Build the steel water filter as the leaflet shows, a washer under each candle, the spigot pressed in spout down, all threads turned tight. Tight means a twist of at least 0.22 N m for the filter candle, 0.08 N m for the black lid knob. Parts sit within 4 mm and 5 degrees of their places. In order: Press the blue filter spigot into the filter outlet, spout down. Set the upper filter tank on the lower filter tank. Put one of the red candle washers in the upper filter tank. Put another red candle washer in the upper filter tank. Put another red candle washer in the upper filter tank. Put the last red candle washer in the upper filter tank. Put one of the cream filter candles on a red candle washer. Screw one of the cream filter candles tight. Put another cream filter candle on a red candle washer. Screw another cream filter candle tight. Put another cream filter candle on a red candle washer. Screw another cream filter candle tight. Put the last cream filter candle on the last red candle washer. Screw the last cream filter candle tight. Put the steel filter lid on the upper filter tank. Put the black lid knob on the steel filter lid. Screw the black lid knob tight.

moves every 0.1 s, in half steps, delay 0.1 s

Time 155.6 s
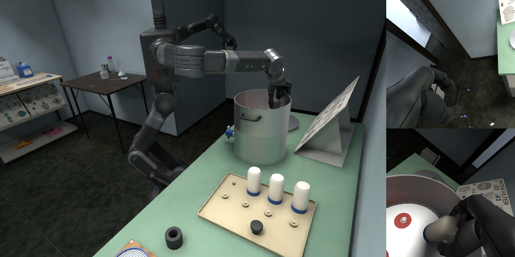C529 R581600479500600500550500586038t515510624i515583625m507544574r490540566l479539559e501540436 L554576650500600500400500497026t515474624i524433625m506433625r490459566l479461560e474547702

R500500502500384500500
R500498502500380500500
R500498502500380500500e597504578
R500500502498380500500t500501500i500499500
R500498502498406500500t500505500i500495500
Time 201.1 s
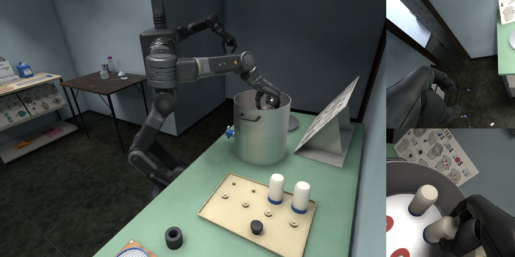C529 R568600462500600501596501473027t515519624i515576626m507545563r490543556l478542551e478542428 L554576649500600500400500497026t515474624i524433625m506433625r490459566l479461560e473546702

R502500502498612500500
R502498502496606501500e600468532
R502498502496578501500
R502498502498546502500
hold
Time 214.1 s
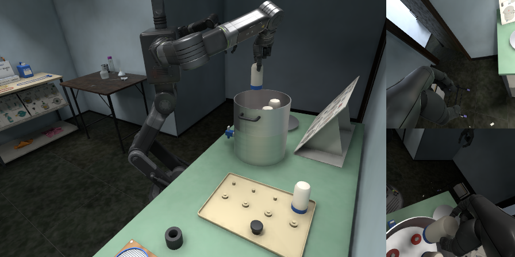C529 R563563492500600500509500600026t515520624i514576625m507545562r490543556l478542551e498533435 L554576650500600500400500497026t515474624i524433625m506433625r490459566l479461560e474547702

R500498500502500500500
R500498500
hold
hold
hold
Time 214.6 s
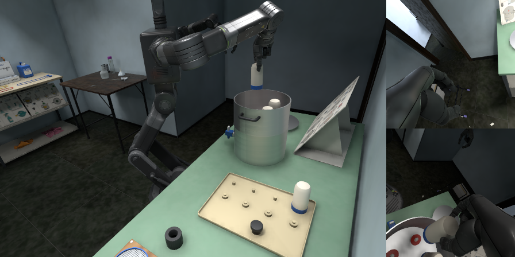C529 R564563492500600500508500600026t515520624i514576625m507545562r490543556l478542551e498533435 L554576650500600500400500497026t515474624i524433625m506433625r490459566l479461560e474547702

hold
R498498500
hold
hold
R498514500498480500500t500520496e513496506
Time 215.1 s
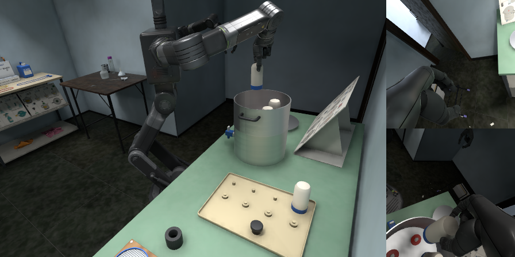C529 R563563491500600500509500600026t515520624i514576625m507545562r490543556l478542551e498533435 L554576650500600500400500497026t515474624i524433625m506433625r490459566l479461560e474547702

R498530500498460500500e526498512
R498540500500442500500e538502518
R500544500500436500500e545506523
R500544500500432500500e550506528
R500544500500432500500e550508530
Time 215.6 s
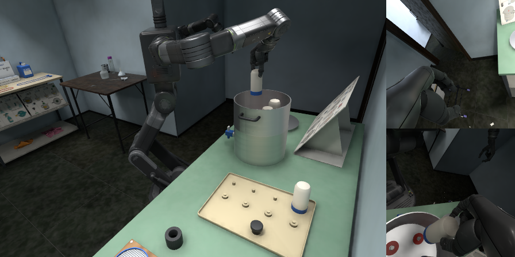C529 R563572491501600500468500595026t513520624i514576625m507545562r490543556l478542551e507534439 L554576650500600500400500497026t515474624i524433625m506433625r490459566l479461560e473546702

R498542500500432500500e550508532
R498542500498432500500
R498538500498432500500
R500534500500432500500
R500532500500432500500
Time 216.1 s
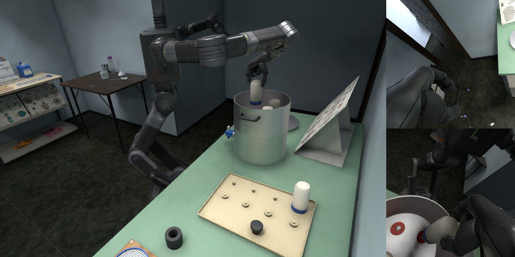C529 R563583491500600500421500561026t513520624i515576625m507545562r490543556l478542551e518537447 L554576650500600500400500497026t515474624i524433625m506433625r490459566l479461560e473547702

R500530500500434500500e534502531
R498528500500432500500e531480533
R498528500498434500500t503521495e527470533
R498526500498438500500e522478528
R498524500500446500500e519486523
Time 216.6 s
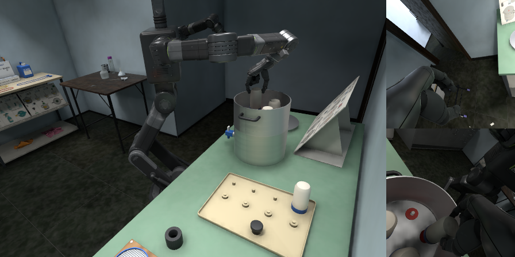C529 R563591491500600500400500507026t514520624i515576625m507545562r490543556l478542551e525534455 L554576650500600500400500497026t515474624i524433625m506433625r490459566l479461560e473546702

R498524500500464500500e510492514
R498524498500484500500e507496509
R498524498e503500505
R498522500
R498514500500500498500
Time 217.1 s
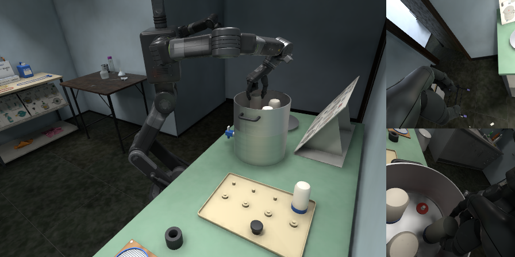C529 R563598491500600500401500485026t514520624i514576625m507545562r490543556l478542551e527533457 L554576650500600500400500497026t515474624i524433625m506433625r490459566l479461560e473546702

hold
hold
hold
hold
R498500498500546500500t502518496i503482496
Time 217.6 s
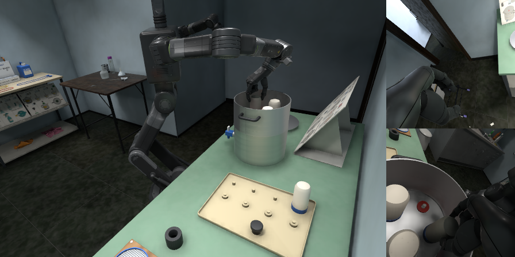C529 R563599492500600500401500485026t514520624i514576625m507545562r490543556l478542551e527533457 L554576650500600500400500497026t515474624i524433625m506433625r490459566l479461560e473546702

R496502497500592500500t502517497i503483497e473510467
R497502495500620500500t501516497i502484497
R497500495500622500500t501515497i501485497e444510443
R496500497502622500500t502515497i501486497
R496502499502622498500t504514498i502486498e419504435
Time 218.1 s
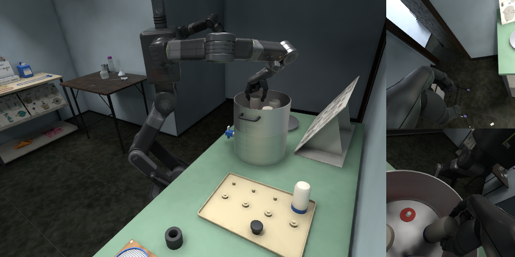C529 R563599491500600499421501561026t512519624i515576625m507545562r490543556l478542551e516536446 L554576650500600500400500497026t515474624i524433625m506433625r490459566l479461560e473546702

R498502500500624498500i502487498
R498500500500622500500i501487498
R498500500502620500500e403508449
R498502500502616498500i501488498
R498502500500606498500
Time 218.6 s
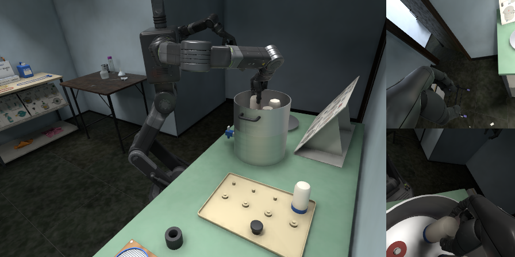C529 R563599491499600499513501599027t514519624i515576625m507545562r490543556l478542551e494537433 L554576650500600500400500497026t515474624i524433625m506433625r490459566l479461560e473546702

R498502502500592498500
R498502502500584500500
R498502502500584500500
R500502502500582500500
R499502504500580500500
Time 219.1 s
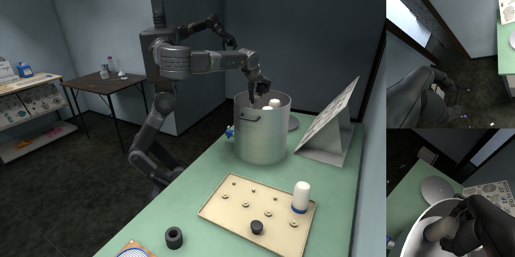C529 R563599491499600499579501561026t514519624i515576625m507545562r490543556l478542551e484539429 L554576650500600500400500497026t515474624i524433625m506433625r490459566l479461560e473546702

R499502504500584500500
R502502502498588498500
R502500502498594498500
R502500502498604500500
R504502503500612500500
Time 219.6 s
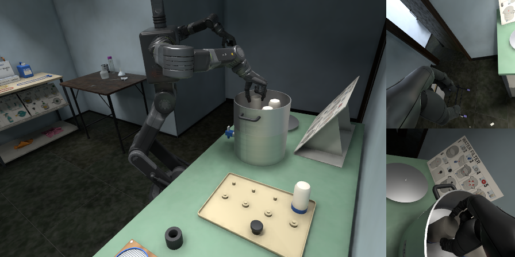C529 R563599491499600500599501490026t514519624i515576625m507545562r490543556l478542551e493537432 L554576650500600500400500497026t515474624i524433625m506433625r490459566l479461560e473546702

R504502501498618500500t504514497e615478558
R504500501498620500500
R504500501498622502500e606486575
R504500501498622502500e592484575
R502500498498622502500e576470574
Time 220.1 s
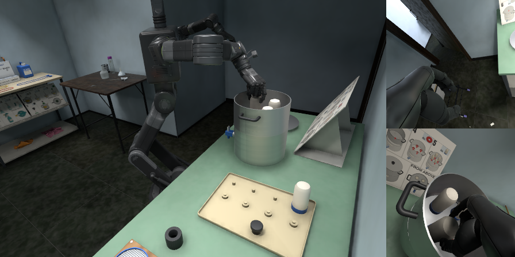C529 R563600491500600501544501410027t514518624i515575625m507545562r490543556l478542551e518533448 L554576650500600500400500497026t515474624i524433625m506433625r490459566l479461560e473546702

R502502498498608502500t503509499i500492499e557462565
R502500498498568500500t501502500i500498500
Rt500499500i500501500
Rt500498500i501501500
Rt501498500i501502500
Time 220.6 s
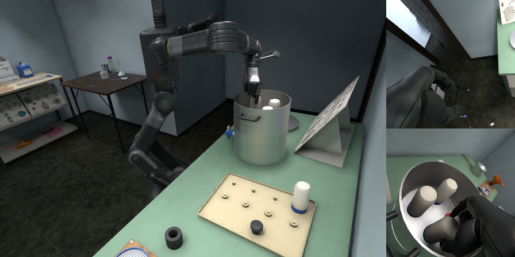C529 R563600491500600500484500401029t513517624i515577625m507545562r490543556l478542551e525529456 L554576650500600500400500497026t515474624i524433625m506433625r490459566l479461560e473546702

Rt501498500
Rt501494500i500505500m500499503r500499502l500499501
Rt501495500m500499506r501497503l500500503
Rr500499505l500499503
Rm500500506r500499503l501498506
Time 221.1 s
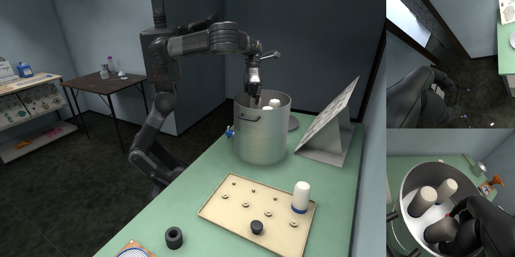C529 R564600491500600500485500401037t514511624i515582625m507544567r490541558l478541553e525529456 L554576650500600500400500497026t515474624i524433625m506433625r490459566l479461560e473546702

R498498498500486500500m500500506r500500502
R498500500500446500500r500500502l500500503e480486483
R498500500500406500500r500500502l500500502
R496498499500384500500r500500502
R494496499500380500500m500499501r500500502e422504429
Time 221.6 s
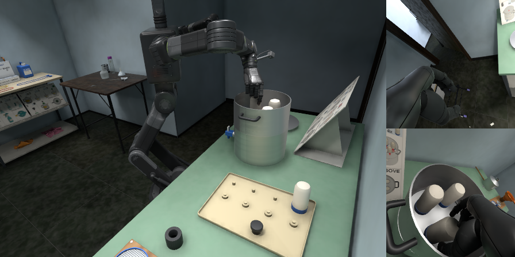C529 R564600492499600500528500404038t515511624i515582625m507544573r490541563l478540559e518527450 L555576650500600500400500497026t515474624i524433625m506433625r490459566l479461560e473547702

R494498499500380500500r500500502
R496500499502380500500r500500502
R498500498502384498500
R499498496502388498500
R499496496500398498500
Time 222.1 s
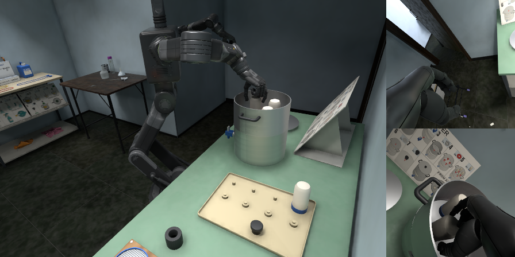C529 R563600492499600500596501473037t515511624i515582625m507543574r490541565l478539559e493534433 L554576650500600500400500497026t515474624i524433625m506433625r490459566l479461560e473546702

R501498496502406498500
R502500498502412500500
R502498498502416500500
R504498499502420498500
R503498496502420498500
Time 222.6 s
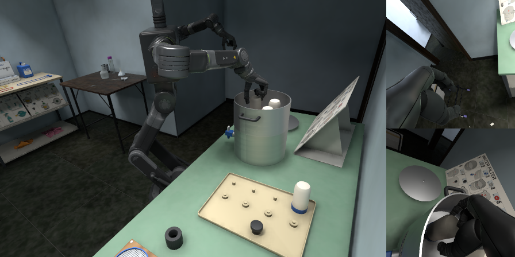C529 R562600491499600499587502550037t515511624i515582625m507543574r490541565l478539559e483539429 L554576650500600500400500497026t515474624i524433625m506433625r490459566l479461560e473546702

R503498496502420500500
R502498498500418500500
R504498503502412500500
R502498502502402500500
R502498502502392500500e582486535
